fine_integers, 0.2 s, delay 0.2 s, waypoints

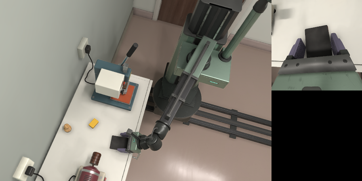R 727 -315 27, 10 -83 -55, -99 -12 0, 73. Base. Camera 1088 -268 1269, -48 -5 -87, -27 96 10
72660,-31499,2747,17440,-15371,9316,7305,0,0,0

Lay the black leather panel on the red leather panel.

72665,-31498,2799,17502,-15325,9360,8305,-10,44,1
